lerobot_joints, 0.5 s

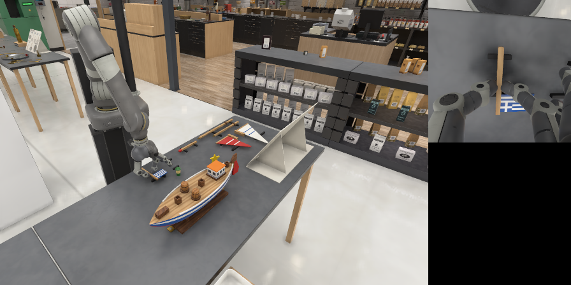R joints 20 31 26 134 -31 24 -86, 427 51 36, -2 7 -100, -29 95 8, 3, tips 0 -15 175, 30 101 174, 0 11 177, -30 102 173. Torso joints 815. Base. Camera 1353 -191 776, -71 46 -53, 54 84 1
{"j1.pos": 19.7, "j2.pos": 30.8, "j3.pos": 26.2, "j4.pos": 134.2, "j5.pos": -31.4, "j6.pos": 23.8, "j7.pos": -85.7, "grip.pos": 2, "thumb_x.pos": 0.0, "thumb_y.pos": -15.2, "thumb_z.pos": 175.0, "index_x.pos": 30.3, "index_y.pos": 101.3, "index_z.pos": 173.7, "middle_x.pos": 0.0, "middle_y.pos": 11.0, "middle_z.pos": 177.4, "ring_x.pos": -30.3, "ring_y.pos": 102.0, "ring_z.pos": 173.2, "t1.pos": 815.3, "forward.pos": 0.0, "left.pos": 0.0, "turn_left.pos": 0.0}

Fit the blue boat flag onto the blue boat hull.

{"j1.pos": 28.1, "j2.pos": 19.3, "j3.pos": 37.9, "j4.pos": 137.3, "j5.pos": -22.4, "j6.pos": 22.1, "j7.pos": -90.0, "grip.pos": 0, "thumb_x.pos": 0.0, "thumb_y.pos": -7.6, "thumb_z.pos": 172.3, "index_x.pos": 30.3, "index_y.pos": 98.6, "index_z.pos": 175.1, "middle_x.pos": 0.0, "middle_y.pos": -1.2, "middle_z.pos": 172.4, "ring_x.pos": -30.3, "ring_y.pos": 94.1, "ring_z.pos": 175.9, "t1.pos": 815.2, "forward.pos": -0.2, "left.pos": 0.0, "turn_left.pos": 0.0}
